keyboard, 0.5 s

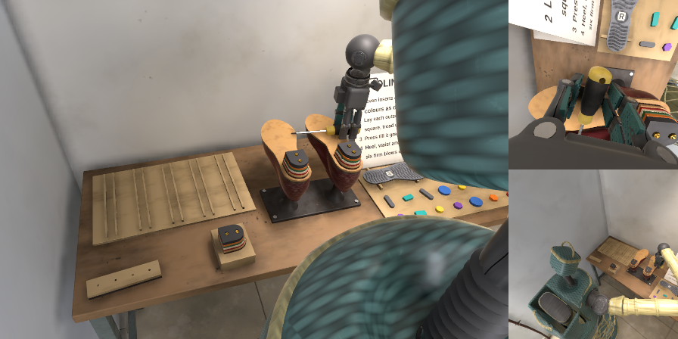R 288 631 883, 1 100 0, 10 0 -99, 45. Base. Camera 822, 2 67 74, 100 -3 0

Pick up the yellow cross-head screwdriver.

> d2 k1 j7
